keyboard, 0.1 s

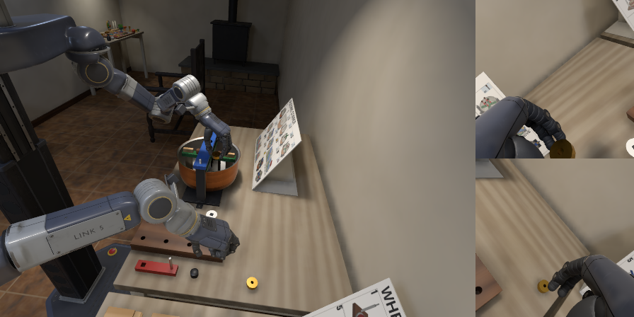R -27 540 365, -1 100 0, 98 1 22, 52, tips 15 13 124, 24 80 126, 6 81 125, -10 40 66, -21 39 59. L -40 475 703, 1 99 -11, -96 4 27, 23, tips 14 -26 124, 24 -64 126, 7 -63 125, -10 -43 56, -22 -42 51. Base. Camera 696, 4 57 82, 100 -7 0

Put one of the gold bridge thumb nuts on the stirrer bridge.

R> d19 f14 s1 e1 L> a2 r6 w23 q1 x15
